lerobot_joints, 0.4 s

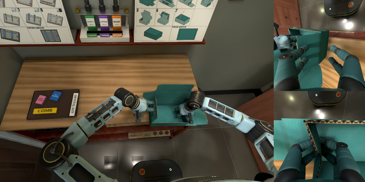R joints 50 30 -68 98 -124 93 151, 442 -96 795, 0 0 -100, 1 100 0, 0, tips 18 -7 128, 19 6 128, -19 7 128, -19 -6 128. L joints 69 61 -80 111 101 -61 -48, 438 130 896, 0 -55 -83, 0 83 -55, 53, tips 18 34 131, 19 -34 131, -19 -39 131, -19 34 131. Torso joints 676. Base. Camera 170 249 1637, 47 -9 -88, -7 -100 6
{"right_j1.pos": 50.2, "right_j2.pos": 30.0, "right_j3.pos": -68.3, "right_j4.pos": 98.1, "right_j5.pos": -123.6, "right_j6.pos": 93.5, "right_j7.pos": 151.1, "right_grip.pos": 0, "right_thumb_x.pos": 18.3, "right_thumb_y.pos": -7.4, "right_thumb_z.pos": 128.3, "right_index_x.pos": 18.6, "right_index_y.pos": 5.7, "right_index_z.pos": 128.4, "right_middle_x.pos": -18.6, "right_middle_y.pos": 6.8, "right_middle_z.pos": 128.5, "right_ring_x.pos": -18.6, "right_ring_y.pos": -6.3, "right_ring_z.pos": 128.4, "left_j1.pos": 68.5, "left_j2.pos": 60.6, "left_j3.pos": -79.8, "left_j4.pos": 110.5, "left_j5.pos": 101.3, "left_j6.pos": -61.3, "left_j7.pos": -47.9, "left_grip.pos": 47, "left_thumb_x.pos": 18.4, "left_thumb_y.pos": 34.5, "left_thumb_z.pos": 131.1, "left_index_x.pos": 18.6, "left_index_y.pos": -34.3, "left_index_z.pos": 131.0, "left_middle_x.pos": -18.6, "left_middle_y.pos": -38.9, "left_middle_z.pos": 130.9, "left_ring_x.pos": -18.6, "left_ring_y.pos": 33.9, "left_ring_z.pos": 131.2, "t1.pos": 676.0, "forward.pos": 0.0, "left.pos": 0.0, "turn_left.pos": 0.0}

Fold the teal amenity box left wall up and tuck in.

{"right_j1.pos": 49.8, "right_j2.pos": 30.1, "right_j3.pos": -68.7, "right_j4.pos": 97.7, "right_j5.pos": -123.9, "right_j6.pos": 92.9, "right_j7.pos": 150.8, "right_grip.pos": 0, "right_thumb_x.pos": 19.2, "right_thumb_y.pos": 6.5, "right_thumb_z.pos": 121.5, "right_index_x.pos": 16.6, "right_index_y.pos": -19.3, "right_index_z.pos": 111.5, "right_middle_x.pos": -20.6, "right_middle_y.pos": -20.2, "right_middle_z.pos": 109.5, "right_ring_x.pos": -20.6, "right_ring_y.pos": 19.7, "right_ring_z.pos": 110.4, "left_j1.pos": 67.7, "left_j2.pos": 54.6, "left_j3.pos": -81.9, "left_j4.pos": 109.1, "left_j5.pos": 95.8, "left_j6.pos": -59.5, "left_j7.pos": -42.8, "left_grip.pos": 48, "left_thumb_x.pos": 18.4, "left_thumb_y.pos": 34.5, "left_thumb_z.pos": 131.2, "left_index_x.pos": 18.6, "left_index_y.pos": -34.9, "left_index_z.pos": 131.0, "left_middle_x.pos": -18.6, "left_middle_y.pos": -37.1, "left_middle_z.pos": 131.1, "left_ring_x.pos": -18.6, "left_ring_y.pos": 33.8, "left_ring_z.pos": 131.2, "t1.pos": 675.5, "forward.pos": -0.1, "left.pos": -0.1, "turn_left.pos": 0.0}
